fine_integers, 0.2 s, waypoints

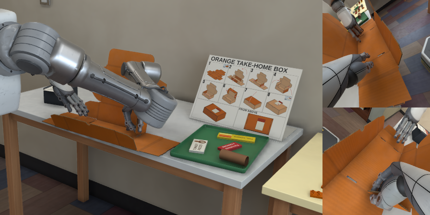R 637 -142 793, 3 -31 -95, -3 95 -31, 0, tips 17 41 133, 24 55 131, 6 57 130, -12 121 130. L 584 225 799, -3 15 -99, -22 96 15, 39, tips 30 -105 101, 29 -154 105, 5 -165 111, -19 -157 105. Base. Camera -625 -1091 1394, 79 53 -31, 57 -82 4
63652,-14205,79326,-506,30809,-4860,0,1712,4119,13287,2372,5523,13058,567,5659,12983,-1213,12095,13007,58392,22499,79886,3539,-30989,-2423,3884,3045,-10469,10104,2897,-15440,10498,470,-16507,11082,-1903,-15661,10538,0,0,0

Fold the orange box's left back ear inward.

63558,-14512,78541,-451,30912,-5445,0,2088,6072,12427,2318,5189,12920,573,4799,12534,-1313,11974,13049,58488,27483,79591,5127,-30680,-2169,3929,2995,-10486,10117,2886,-15398,10535,465,-16498,11078,-1896,-15658,10543,7,-1,4
